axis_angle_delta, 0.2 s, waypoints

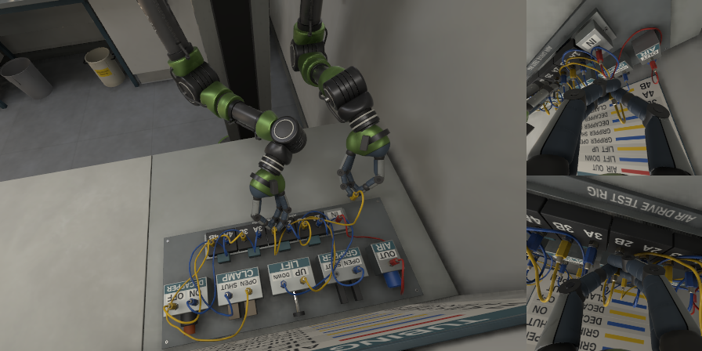R 617 3 81, 70 -5 -71, -20 94 -26, 0, tips 0 -4 142, 12 0 143, -12 13 147. L 596 216 165, 66 -23 -71, 56 79 26, 0, tips 0 4 142, 12 0 143, -12 -13 147. Base. Camera 813 -20 707, -48 4 -87, 17 98 -5

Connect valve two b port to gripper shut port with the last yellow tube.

right position: 0.0 0.0 -0.7; rotation: -0.29 0.96 0.04 0.3; thumb: 0.0 2.2 -1.3; index: 0.0 -1.4 -0.8; middle: 0.0 -2.6 -1.3
left position: 0.1 0.0 0.0; rotation: 0.87 0.20 -0.45 0.2; thumb: 0.0 -1.2 -0.6; index: 0.0 0.5 -0.3; middle: 0.0 1.8 -0.8
base: 0.0 0.0 0.0
